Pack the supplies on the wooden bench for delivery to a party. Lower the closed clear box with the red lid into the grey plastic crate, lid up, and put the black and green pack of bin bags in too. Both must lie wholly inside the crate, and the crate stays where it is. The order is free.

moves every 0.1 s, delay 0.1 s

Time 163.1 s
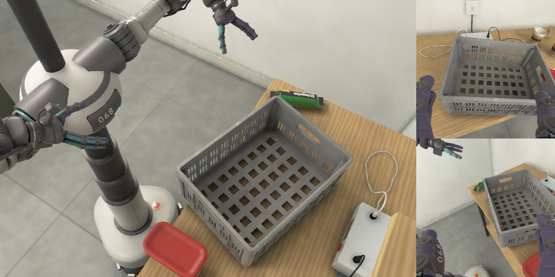C557 R445638345573547549553506415083t500450596i508549597m492549597e373650305 L521658422550552430421494439083t500550596i508451597m492451597e473670487

hold
Rt500498499i500502499m500502499
Rt500491495i500509495m500509495
Rt500483489i500517489m500517489
Rt500480485i500521485m500521485
Rt500485487i500517487m500517487
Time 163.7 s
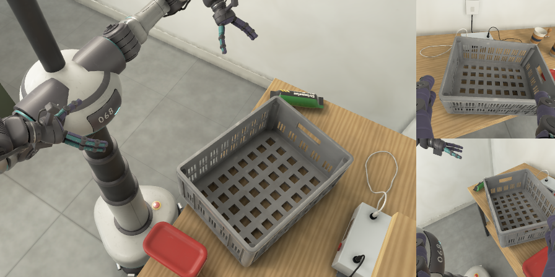C557 R445638345573547549553506415083t500439590i508560591m492560591e373650305 L521658422550552430421494439083t500550596i508451597m492451597e473670487

Rt500491491
hold
hold
R501501499t500500499
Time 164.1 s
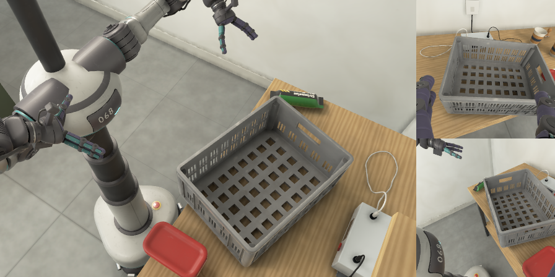C557 R445638345573547549553506415083t500427579i508572581m492572581e373650305 L521658422550552430421494439083t500550596i508451597m492451597e473670487

R505510494500504502500t500504503i500498502m500498502
R511520488500508505500t500504504i500496503m500496503
R516528483499510506500
R519534479499512507500
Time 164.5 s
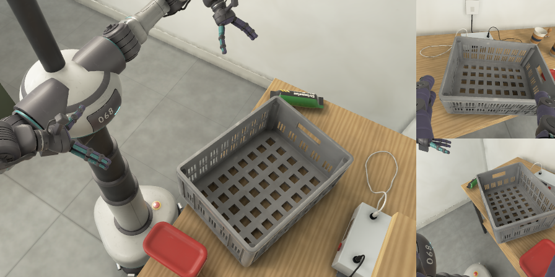C557 R448642342574550545547508412083t500433585i508570583m492570583e373651305 L521658422550552430421494440083t500550596i508451597m492451597e473670487

R520538478499514508500
R521540478499515509500
R520540479499515509500t500502502i500502499m500502499
R519540479499515509500t500499499i500506494m500506494
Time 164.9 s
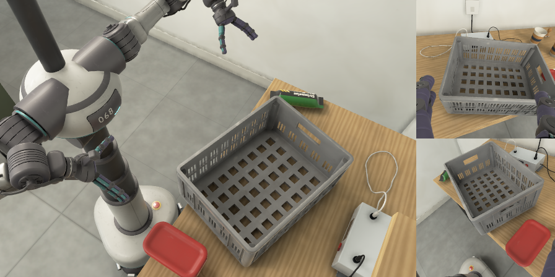C557 R458661331575561526524512404083t500431583i508566587m492566587e375652303 L521658422550552430421494439083t500550596i508451597m492451597e473670487

R519540480498515509500t500502502i500503497m500503497
R518540482498515509500t500501500i500500499m500500499e520496497
R517540483499515509500t500502501i500497502m500497502
R517540484499516509500t500501501i500496503m500496503
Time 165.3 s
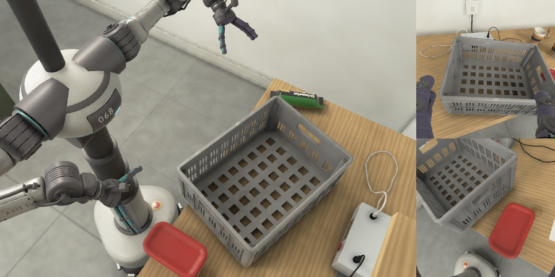C557 R466680322570571509500512401083t500433585i508568585m492568585e382651302 L521658422550552430421494439083t500550596i508451597m492451597e473670487

R515539486499516509500t500502501i500498501m500498501
R514538488499515509500t500514509i500489507m500489507
R514538490498515509500t500499499i500499500m500499500
R513538492498515508500t500499500i500499500m500499500e535505503
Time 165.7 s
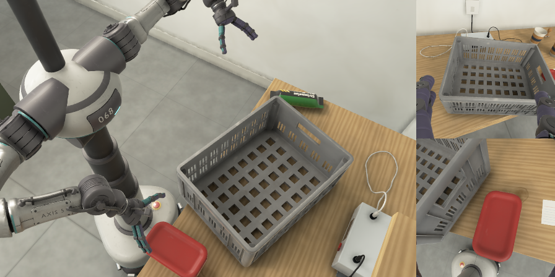C557 R472695317561579494478509403083t500437587i508564588m492564588e395648302 L521658422550552430421494439083t500550596i508451597m492451597e473670487

R511537494499515508500i500503498m500503498
R510534496499515508500
R508529498499513507500i500501500m500501500
R506522499500510506500
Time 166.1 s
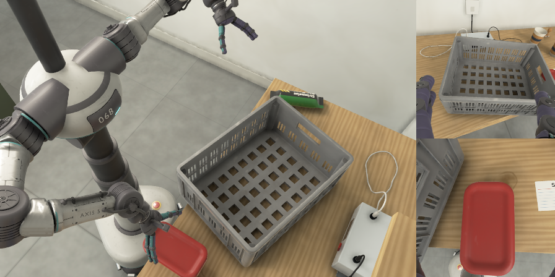C557 R477712313547586480456503410083t500436587i508563588m492563588e410651304 L521658422550552430421494439083t500550596i508451597m492451597e473671487

R503512500
hold
R500500500500500500500
hold
R500502500
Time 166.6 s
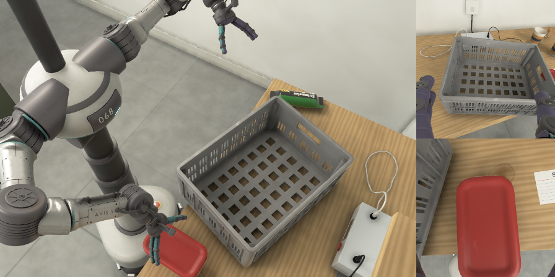C557 R479718313540588476448500415083t500436587i508563588m492563588e416653306 L521658422550552430421494439083t500550596i508451597m492451597e473671487

R500512500
R500524500500501500500e505521496
R500532500e502536492
R501534500500501500500e502540494
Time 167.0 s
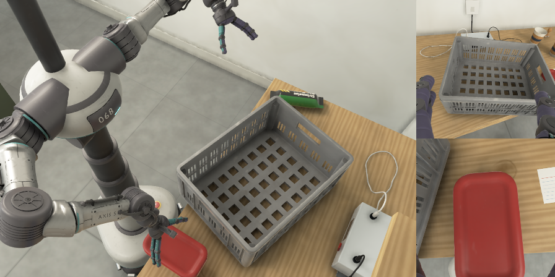C557 R479724313540588475448500415083t500436587i508563588m492563588e418657305 L521658422550552430421494439083t500550596i508451597m492451597e473671487

R500529500e501531497
R500521501e500521498
R500515501e500514500
R500511500e499512500
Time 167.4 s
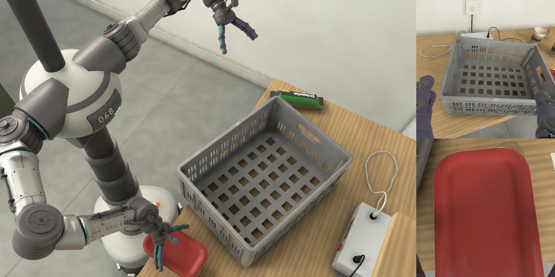C557 R479736313539588475447500415083t500436587i508563588m492563588e418671304 L521658422550552430421494439083t500550596i508451597m492451597e473670487

R500506500e499507500
Re500500500
hold
Rt500499499
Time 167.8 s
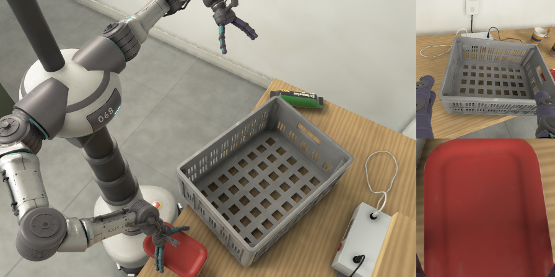C557 R479739313540588475447500415083t500436587i508563588m492563588e418674304 L521658422550552430421494439083t500550596i508451597m492451597e473670487

Rt500503502i500496503m500496503
Rt500506504i500493505m500493505
Rt500509506i500490506m500490506
Rt500511507i500489507m500489507
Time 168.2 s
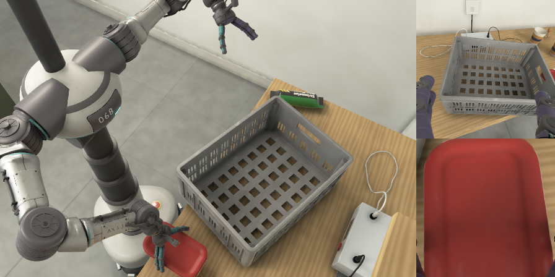C557 R479739313540588475447500415083t500438588i508561590m492561590e418674304 L521658422550552430421494440083t500550596i508451597m492451597e473671487

Rt500512506i500488505m500500499
Rt500502501i500499500m500497501
Rt500505502i500497501m500493503
Rt500506503i500496502m500491505
Ri500495502m500493504
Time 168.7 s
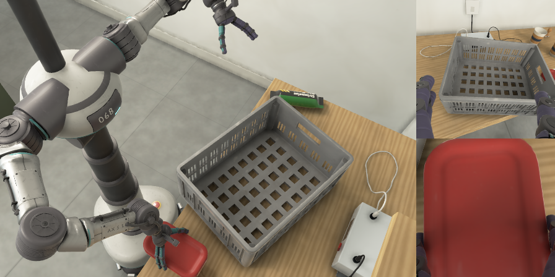C557 R479739313540588475447500415083t500444592i508554594m492557592e418674304 L521658422550552430421494439083t500550596i508451597m492451597e473671487

Ri500495502
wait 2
R500499500
R500497500e497504499
R500496500t500507503i500495502m500493503e495505498
R500496499t500509504i500493503m500491504e498501499
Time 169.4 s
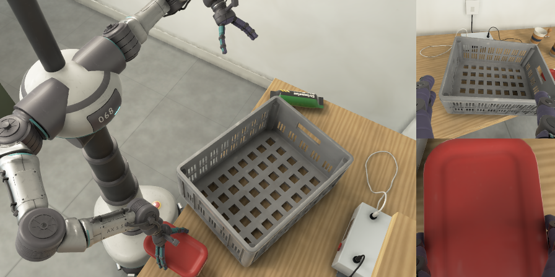C557 R479739313540588475447500415083t500444592i508553594m492555593e418675303 L521658422550552430421494439083t500550596i508451597m492451597e473670487

R500494500e498499499
R500491500
R499485500
R500477500t500509504i500493503m500494503
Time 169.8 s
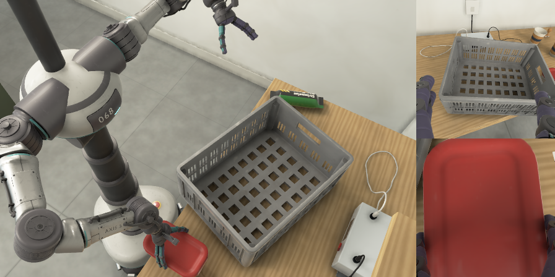C557 R479735313540588475447500415083t500445593i508552595m492554594e416675303 L521658422550552430421494440083t500550596i508451597m492451597e473670487

R500468500
R500460500
R500454500
R500451500
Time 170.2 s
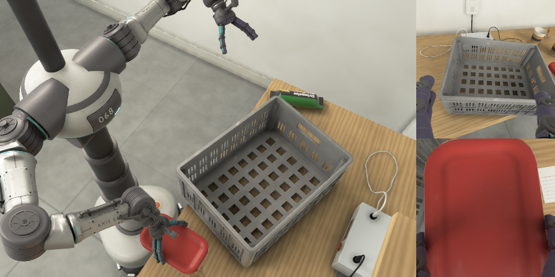C557 R479720313540588475447500415083t500445593i508553595m492555593e414667302 L521658422550552430421494439083t500550596i508451597m492451597e473670487

R500449500e493479501
R500450501
R502451502
R506451505500499500500
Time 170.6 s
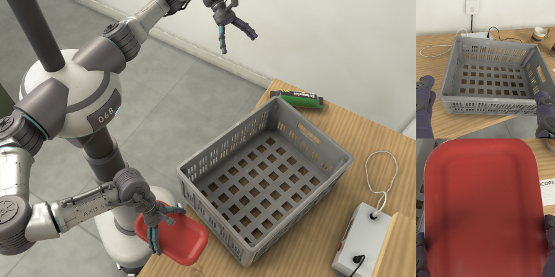C557 R479698313540588475447500415083t500445593i508553595m492555593e411657303 L521658422550552430421494440083t500550596i508451597m492451597e473670487

R515457512500498500500
R525466520500497500500
R532479527500495500500
R535491531500495500500
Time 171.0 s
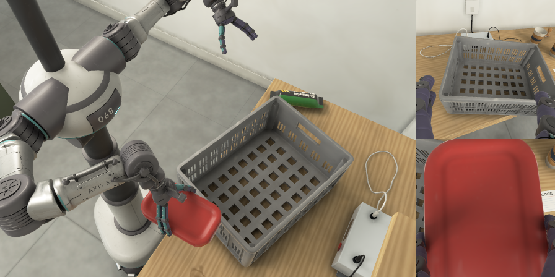C557 R488681320540589477450500413083t500445593i508553595m492555593e417648308 L521658422550552430421494439083t500550596i508451597m492451597e473670487

R536498533500495499500e536501527
R536501534500495499500e535506529
R535505534500494500500t500508503i500491503m500493503
R534509534500494500500
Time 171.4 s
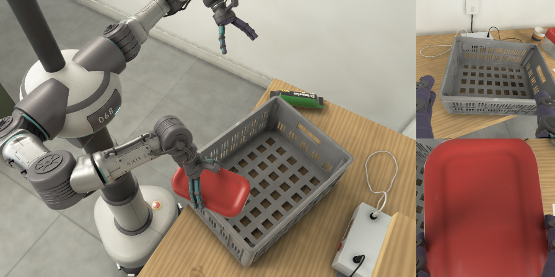C557 R504681335542588480457500410083t500445593i508553595m492555593e432647320 L521658422550552430421494439083t500550596i508451597m492451597e473670487

R533513532500495500500
R531516529500496499500
R526516525500496499500
R519514519
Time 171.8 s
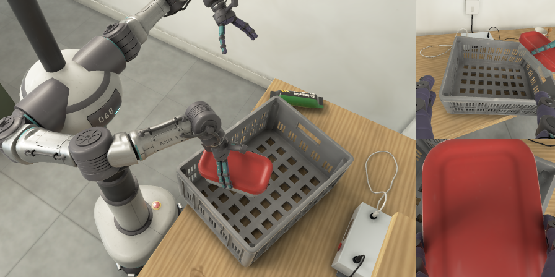C557 R518687349544588484465500406083t500444592i508551595m492554594e445652337 L521658422550552430421494439083t500550596i508451597m492451597e473670487

R510508510500499500500
hold
hold
hold
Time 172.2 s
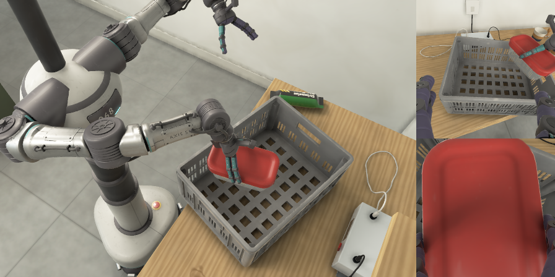C557 R522690353544588484466500406083t500445592i508551595m492554594e449657346 L521658422550552430421494439083t500550596i508451597m492451597e473670487

hold
hold
R500502500t500509504i500493503m500495502 L499502500
R500508500e500511499 L499508500e500509500
R499515500e500517498 L500515500e500516500
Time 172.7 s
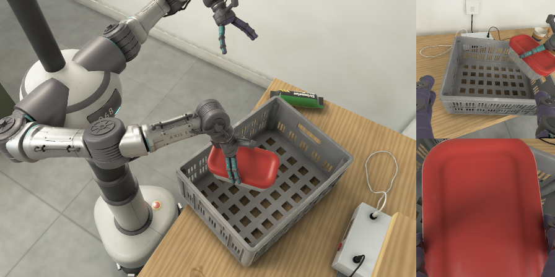C557 R522691353544588484466500406083t500445592i508552595m492554594e449657346 L521659422550552430421494439083t500550596i508451597m492451597e473671487

R499516500e499518499 L500517500e501518500
R500512500e500514501 L500513500e501514499
Re500507502
L499500500
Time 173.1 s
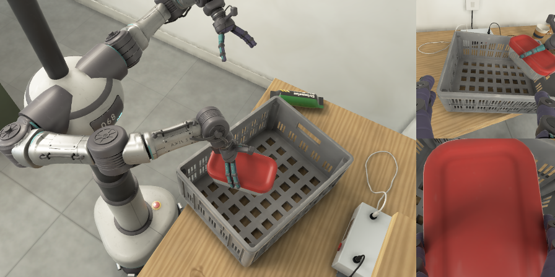C557 R522697353544588484466500406083t500445592i508552595m492554594e449664346 L521665422549552430421494439083t500550596i508451597m492451597e473678487

hold
hold
hold
R500513500
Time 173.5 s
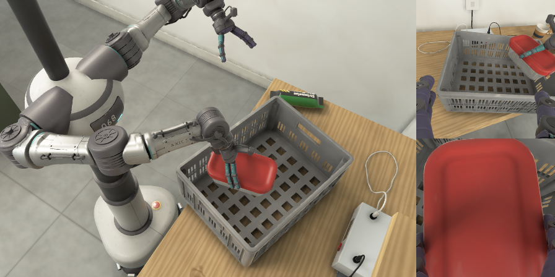C557 R522697353544588484466500406083t500445592i508552595m492554594e449665346 L521665422550552430421494439083t500550596i508451597m492451597e473678487

R500527499
R500537499
R501543500
R501545501
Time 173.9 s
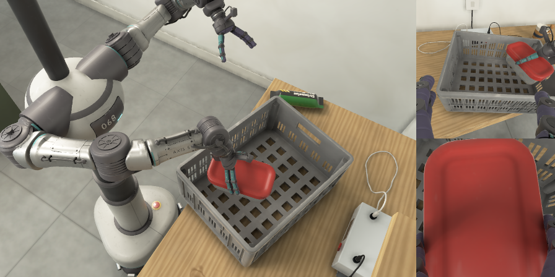C557 R522708352544588484466500406083t500445592i508552595m492554594e450669344 L521665422550552430421494439083t500550596i508451597m492451597e473678487

R500544501
R500538500
R500529500
R500520500
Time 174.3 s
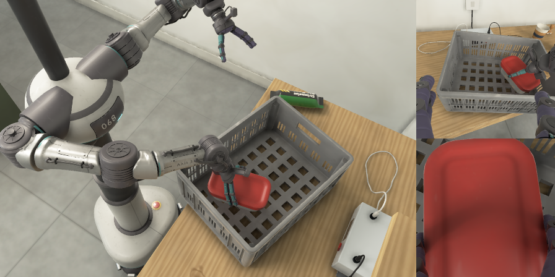C557 R523727352544588484466500406083t500445592i508552595m492554593e451679345 L521665422550552430421494439083t500550596i508451597m492451597e473678487

R500514500
R499512500
R499511500t500507504i500494503m500497502
R500506500t500502501i500498501m500499501
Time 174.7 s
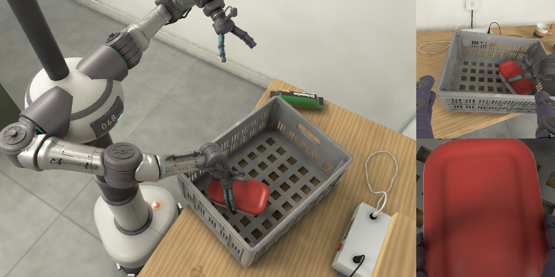C557 R523735352544588484466500406083t500445592i508552595m492554594e451684347 L521665422550552430421494439083t500550596i508451597m492451597e473678487

Rt500500499i500500499m500499500
Rt500500499m500499500
Rt500499500i500501500m500500499
Rt500499500i500501500
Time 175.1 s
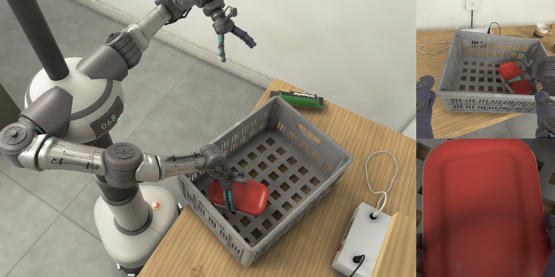C557 R523736352544588484466500406083t500443591i508553594m492555593e451685348 L521665422550552430421494439083t500550596i508451597m492451597e473678487

Rt500497498i500503498m500503498
Rt500494495i500507495m500508495
Ri500508494m500508495
Rt500496498i500507496m500505497
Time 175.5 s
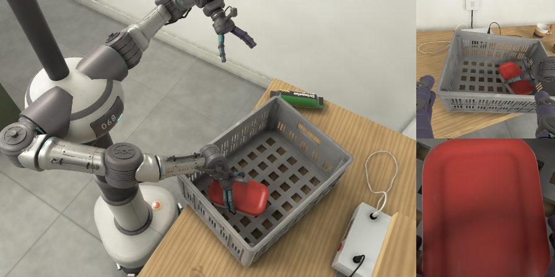C557 R523736353544588484466500406083t500439588i508558591m492560589e451685348 L521666422550552430421494439083t500550596i508451597m492451597e473678487

hold
hold
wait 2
R500489500e498496494 L508508503501497500500t500496500i500504500m500504500
R500476500 L518517507502494501500t500495500i500505500m500505500e499502501
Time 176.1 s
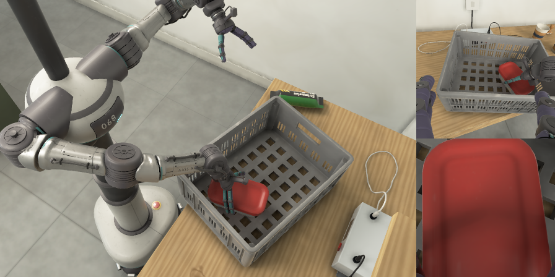C557 R523736352544588484466500406083t500436587i508563588m492563588e451685348 L521665422550552430421494439083t500550596i508451597m492451597e473678487

R500465500 L525523510503492501500t500495500i500505500m500505500e498501502
R500458500500501499500 L529527512503490500500t500496500i500504500m500504500e499501501
R500453500500503499500 L531530513503488501500t500497501i500503501m500503501e501502499
R499451498500504500500 L532531513504488501500t500483502i500513502m500513502e505500498
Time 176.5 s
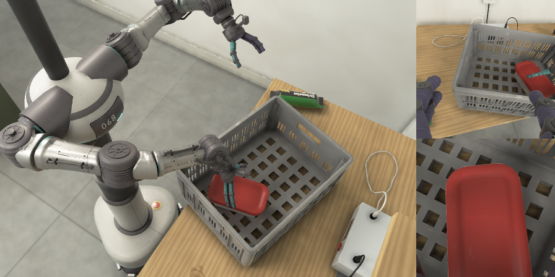C557 R523725353544588484466500406083t500436587i508563588m492563588e451677344 L530674425555554437427496432077t500545596i508456597m492456597e473679487

R494454490500506500500 L533532514504488501500t500499500i500501500m500501500e506499496
R489459480500508500500 L532532514504488501500t500494501i500505501m500505501e508498495
R483473469500509500500 L531532513504488501500t500484499i500514500m500514500
R478488461500509500500e482488463 L532532514504488501500t500504499i500497499m500497499
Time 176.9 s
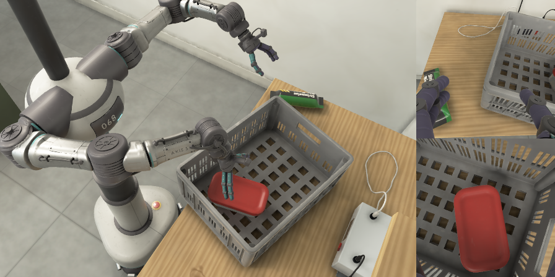C557 R520702348543588480457500410083t500436587i508563588m492563588e448665341 L546690433566559453442499418064t500538598i508462598m492462598e475679485

R475496457500509500500e479493461 L532532514504488501500t500509498
R474499456500509501500e476495464 L531532514504487501500t500513498
R473500458500508501500 L530533515504487501500
R474500461500507500500 L530533515504487501500
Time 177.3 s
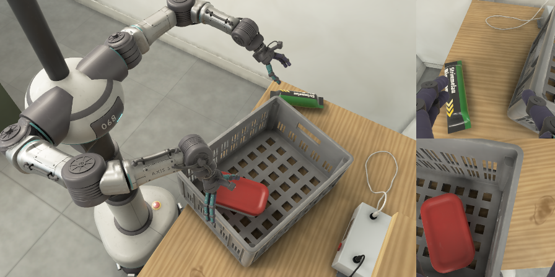C557 R511699332540588475447500415083t500436587i508563588m492563588e439661325 L559703438571562468456503410065t500538597i508462598m492462598e482678480

R478500467500507500500 L529532514505487501500
R482500474500506500500 L527531513504488501500
R490500485 L523527512503489501500
L518521509503491501500
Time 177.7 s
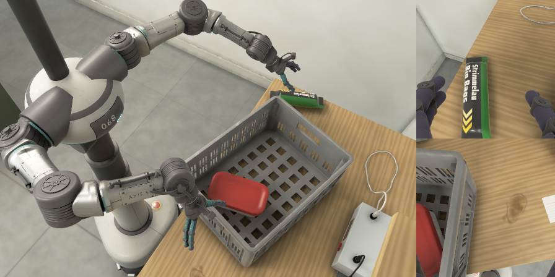C557 R500699315537588470437500422083t500436587i508563588m492563588e430659315 L573719445575565488477509403071t500542596i508460597m492460597e491678470

L510512505502495501500
L503503502
hold
hold
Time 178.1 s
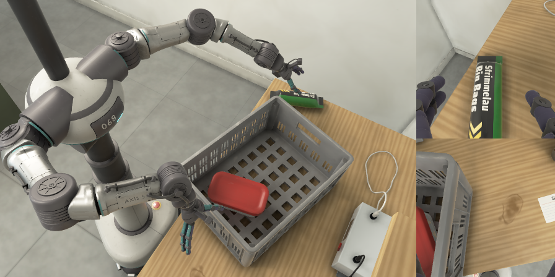C557 R499699314537588470436500423083t500436587i508563588m492563588e429659315 L578725448575567496485512402071t500542596i508459597m492459597e495680463

L501513498503500499500e502510495
L502527496506500499500
L502535496507500499500
L502536497507500499500
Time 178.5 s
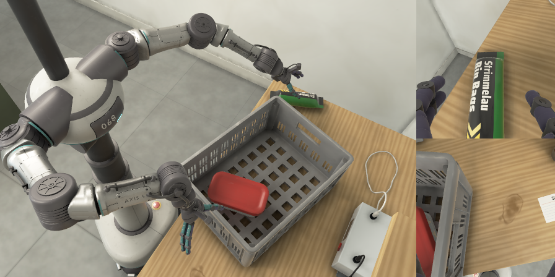C557 R499699314537588470436500423083t500436587i508563588m492563588e429659315 L579731447575566499485516402071t500542596i508459597m492459597e496684461

R499499500 L501530500505500499500
L500521503t500497500i500501500m500501500
L500515504
L500512503t500492501i500505501m500505501
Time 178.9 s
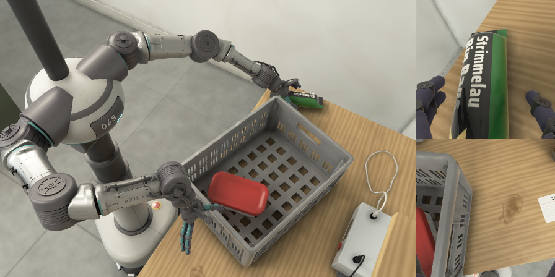C557 R499699314537588470437500423083t500436587i508563588m492563588e429659315 L579744447576565504485523404070t500541596i508460597m492460597e497692453

Lt500499500i500500499m500500499
L500501500i500500499m500500499
Lt500492500i500507500m500507500
Lt500501500i500501500m500501500
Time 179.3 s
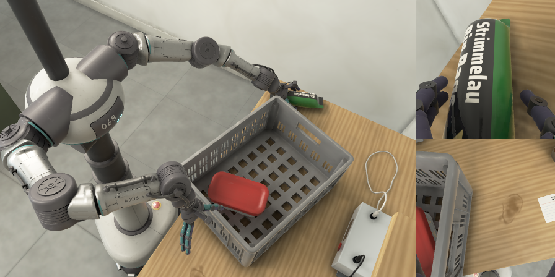C557 R499699314537588470437500423083t500436587i508563588m492563588e429659315 L580747448576565504485523404065t500538596i508462597m492462597e497695450

Lt500499500i500503500m500503500
Lt500498500i500504500m500504500
Lt500493500i500508500m500508500
Lt500491500i500511500m500511500
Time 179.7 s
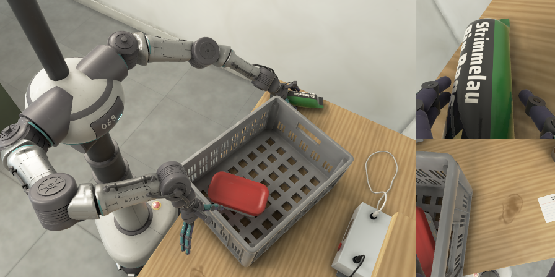C557 R499699314537588470437500423083t500436587i508563588m492563588e429659315 L580747448576565504485523404058t500535597i508465597m492465597e497695450

Lt500491500i500511500m500511500
Lt500500499m500512500
Lt500498499i500504499m500503499
Lt500486497i500510498m500509498
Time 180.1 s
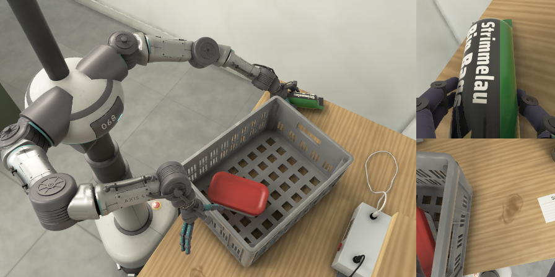C557 R499699314537588470437500423083t500436587i508563588m492563588e429659315 L580747448576565504485523404046t500531597i508473597m492474597e497695450

Lt500474494i500515496m500514496
Lt500474494i500516497m500516497
Lt500472492i500521495m500520495
Lm500521495
Li500522495
